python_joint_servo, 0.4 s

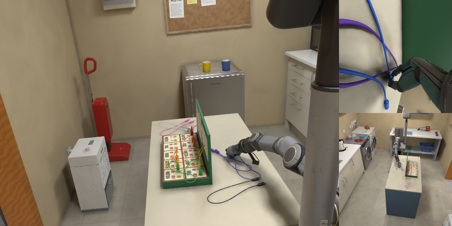R joints 4 89 33 26 18 25 -123, 763 121 15, 70 -14 -70, 20 98 0, 1, tips 11 29 104, 18 48 106, 5 37 55. Torso joints 543. Base. Camera -463 395 756, 93 1 -37, -3 -100 -9
arm.servo_j([0.062, 1.552, 0.570, 0.461, 0.311, 0.429, -2.150])
arm.gripper.move(0.001)
arm.move_thumb(0.011, 0.029, 0.104)
arm.move_index(0.018, 0.048, 0.106)
arm.move_middle(0.005, 0.037, 0.055)
torso.move(0.543)
base.move(0.000, 0.000, 0.000)

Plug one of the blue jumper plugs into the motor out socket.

arm.servo_j([0.004, 1.198, 0.312, 0.763, 0.274, 0.334, -1.776])
arm.gripper.move(0.000)
arm.move_thumb(0.017, 0.038, 0.101)
arm.move_index(0.015, 0.037, 0.101)
arm.move_middle(0.005, 0.038, 0.053)
